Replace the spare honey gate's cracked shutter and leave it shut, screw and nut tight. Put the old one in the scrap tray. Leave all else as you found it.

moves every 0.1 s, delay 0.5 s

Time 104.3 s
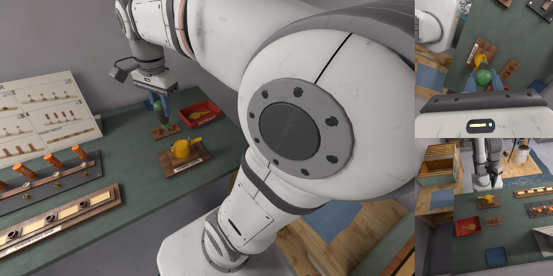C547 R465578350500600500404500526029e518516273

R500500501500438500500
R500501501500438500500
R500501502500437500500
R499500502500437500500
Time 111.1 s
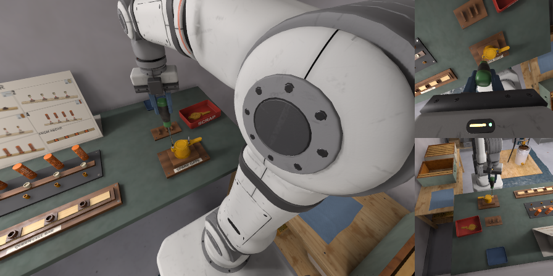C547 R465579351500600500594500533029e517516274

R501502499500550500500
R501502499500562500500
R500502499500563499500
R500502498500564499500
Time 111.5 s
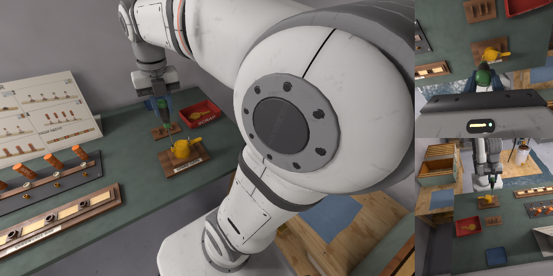C547 R465579351500600500592500539029e517516274

R500502498500564500500
R500502497500564500500
R499502497500564500500
R498502497499563500500
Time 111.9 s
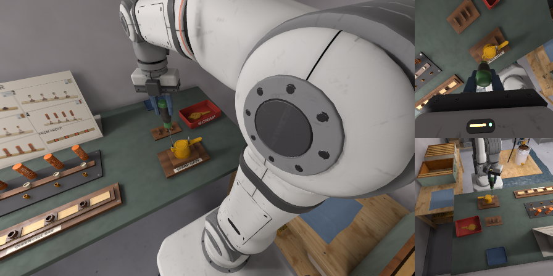C547 R466579351500600500599500485029e518516274

R498502497499563500500
R498502498499563500500
R497502497500564500500
R497502498500564500500
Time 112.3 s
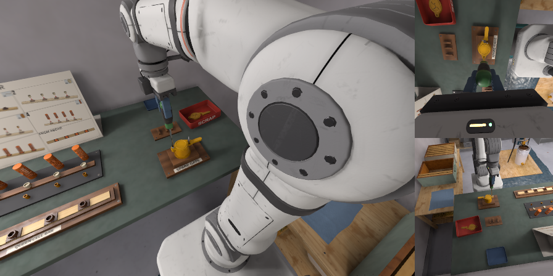C547 R466579350500600501540501408029e518516273

R497502498500563501500
R497502499500563501500
R496502500500564501500
R496502500500564500500
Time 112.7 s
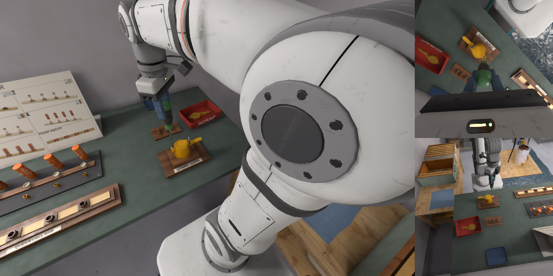C547 R466580350501600500464501407029e518516273

R496502501500563500500
R497502501500563501500
R498502501500563501500
R498502501501564500500
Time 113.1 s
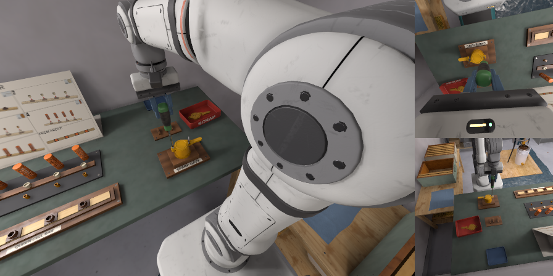C547 R465580349500600501405501470029e518516273

R498502501501560500500
R498499501500539500500
R499496501500512500500
R499495499500478500500
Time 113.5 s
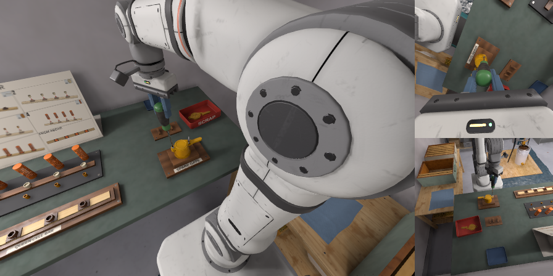C547 R465580350501600500417501555029e518516274

R499497497500453501500
R500500497500440501500
R500501498500438500500
R501500498500438500500
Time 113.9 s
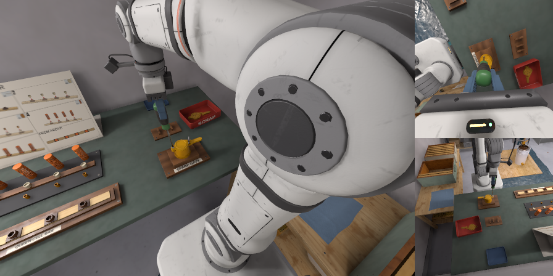C547 R464579350500600500480500598029e517516274

R501500498500438500500
R501500499500438500500
R501500500500437500500
R501500500500437500500
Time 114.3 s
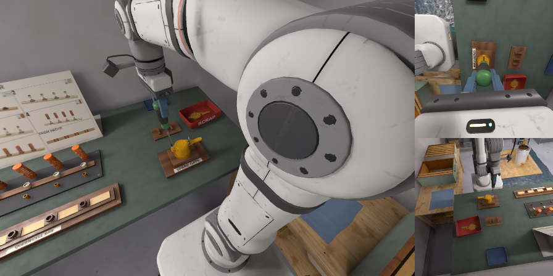C547 R464578350500600500432500573029e518516273

R501501500500437500500
R500500500500438500500
R500500501500438500500
R500500501500437500500
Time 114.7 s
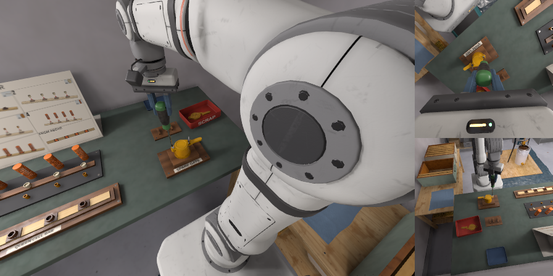C547 R465578349500600500400500493029e518516273

R500501501500437500500
R499500501500438500500
R499500502500438500500
R498500501500437501500
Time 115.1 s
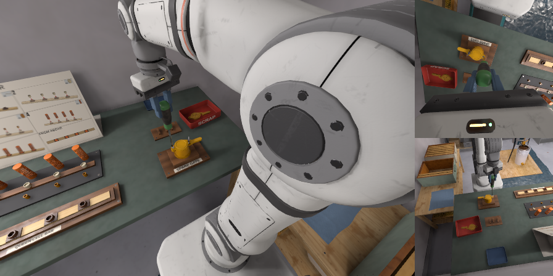C547 R466578350500600500443500418029e518516273

R498500501500437501500
R498500501501438500500
R497500501501438500500
R497501500500437500500
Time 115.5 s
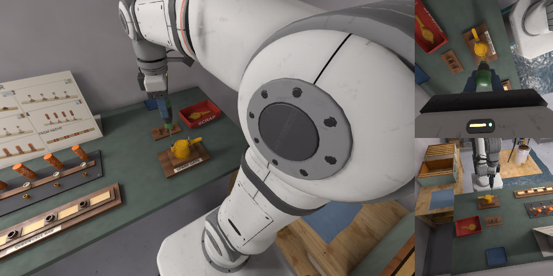C547 R466578350500600500528500404029e518516273

R497502500500441500500
R498504499500462500500
R498505499
R499504499
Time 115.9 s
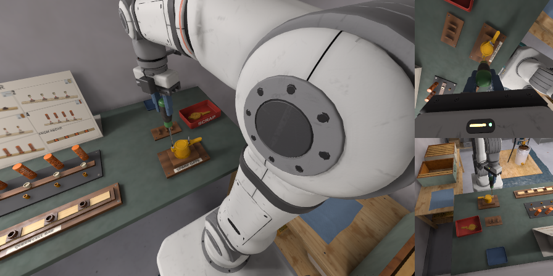C547 R466578351500600500592500462029e518516274

R499502500500500500500
hold
hold
R500502500500525500500
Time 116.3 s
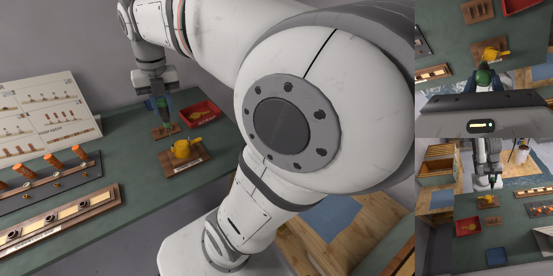C547 R465579351500600500592500538029e517516274

R501503499500550500500
R501503499500562500500
R501503498500563499500
R500503498500564499500
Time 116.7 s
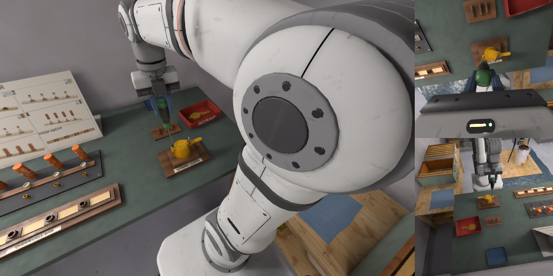C547 R465580351500600500592500539029e517516274

R500503498500564500500
R500503498500564500500
R499503498500564500500
R499503497500564500500
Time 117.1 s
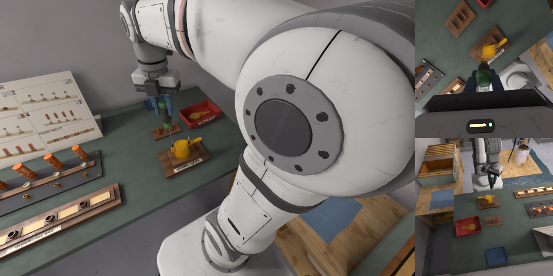C547 R466580351500600500597500474029e517516274

R498503497500564500500
R498503498500564500500
R497503498499563500500
R497503498500563500500
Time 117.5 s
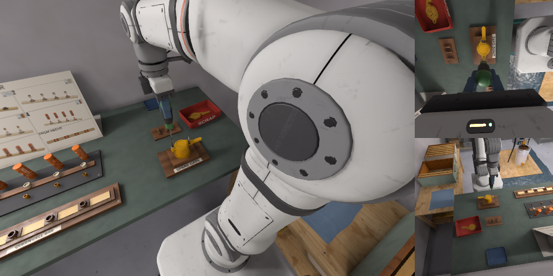C547 R466580351500600501529500404029e518516273

R496503498500564500500
R496503499500564500500
R497503500500561501500
R497503500500547501500
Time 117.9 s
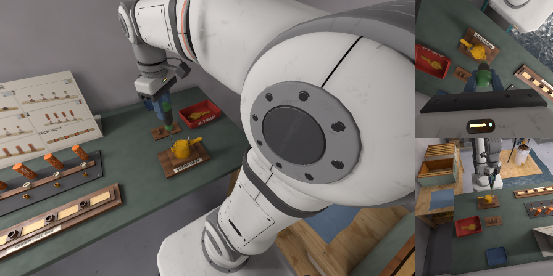C547 R466580350500600501453501412029e518516273

R498503500500531501500
R498503500500523500500
R498503500500521501500
R498503500500521500500
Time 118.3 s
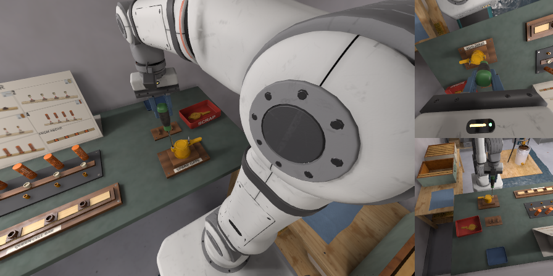C547 R465580349501600500402501481029e518516273

R498503501500521500500
R498503501500521500500
R498503500500520501500
R498503500501520500500
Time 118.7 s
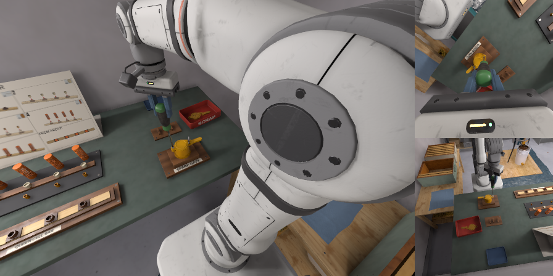C547 R465580349501600500403500525029e518516273

R498503500500521500500
R498503501500521500500
R498503501500521501500
R498503500501521500500
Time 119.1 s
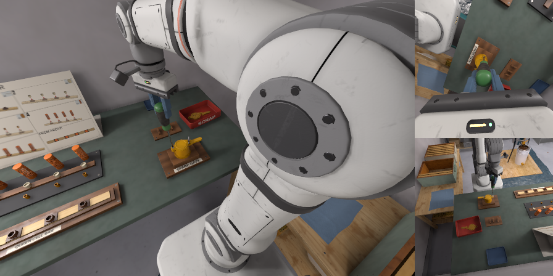C547 R465580350500600500414501551029e518516274

R498503500501521500500
R499503501500520501500
R499503501500520501500
R498503501500521500500
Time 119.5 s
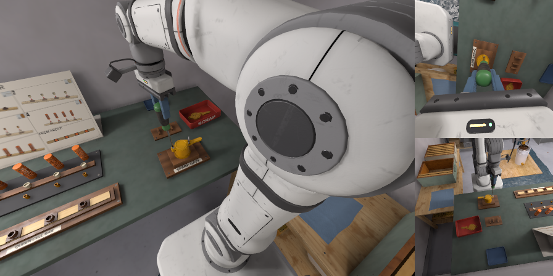C547 R464580350501600500432501573029e518516274

R498503500501521500500
R499503500501521500500
R499503501501521500500
R499503501500521500500
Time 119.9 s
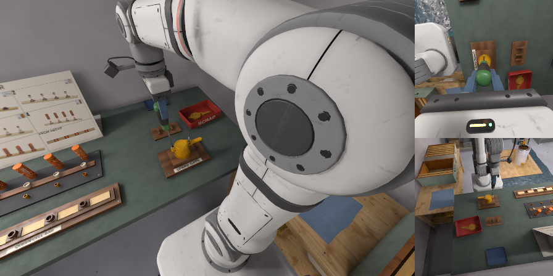C547 R464580350500600500455500589029e518516274

R499503501500520500500
R499503500501521500500
R499503500501520500500
R499503501500516500500
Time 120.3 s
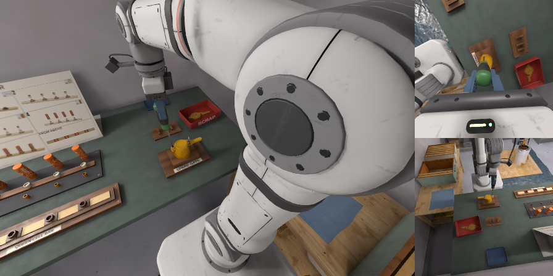C547 R464580350500600500482500598029e517516274

R499503501500511500500
R499503500500509500500
R499503500501508500500
R499503500501508500500
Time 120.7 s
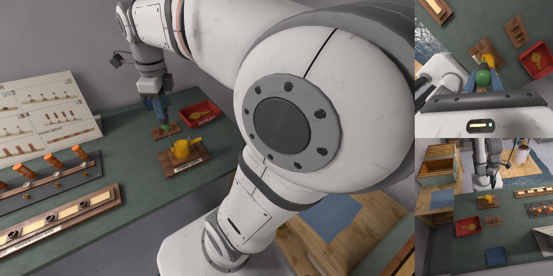C547 R464580351500600500510500599029e517516274

R499503500500508500500
R499503500500508500500
R499503500500509500500
R499503500501509500500
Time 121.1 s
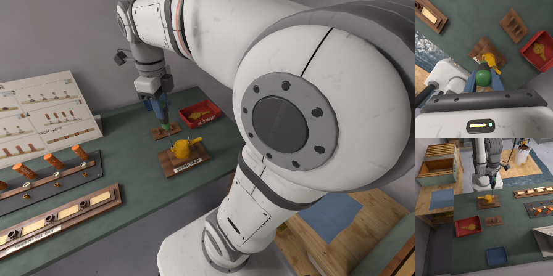C547 R464580351500600500525500597029e517516274

R499503500500508500500
R499503500500508500500
R499500500500499500500
hold
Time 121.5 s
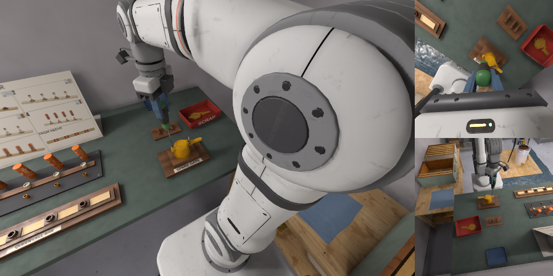C547 R464580351500600500533500595029e517516274

hold
hold
hold
R499490499
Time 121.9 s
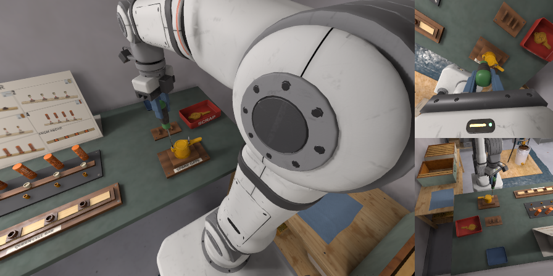C547 R464580351500600500541500591029e517516274

R496481501501499500500
R481484509500495500500
R464494518500492500500
R452502526500489499500
R449503527500488500500
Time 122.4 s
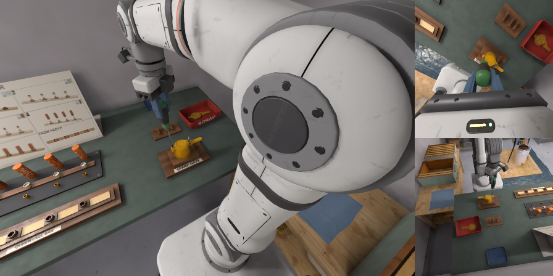C547 R464580351500600500537500593029e517516274

R448504528500487501500
R447505529500487501500
R448507528500485500500
R449510527500483500500
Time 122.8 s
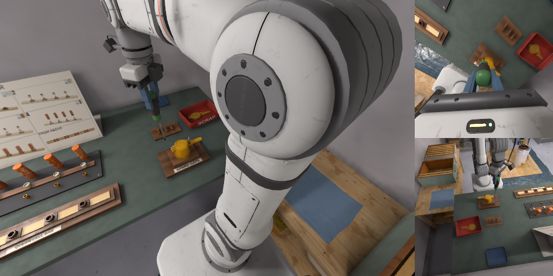C547 R455574356500600500530500595029e513516280

R449514528501481501500
R449516528501479501500
R450517527500477500500
R450518527500477500500
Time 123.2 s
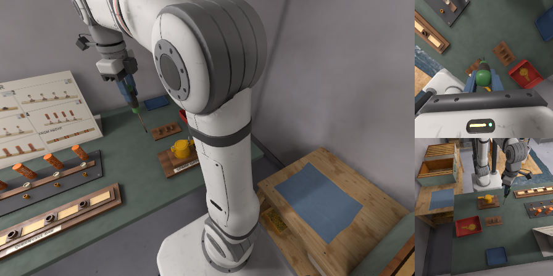C547 R434576368500600500512500599029e498519297

R449518527500477501500
R451518526500478501500
R456519524500480500500
R463521520501484500500
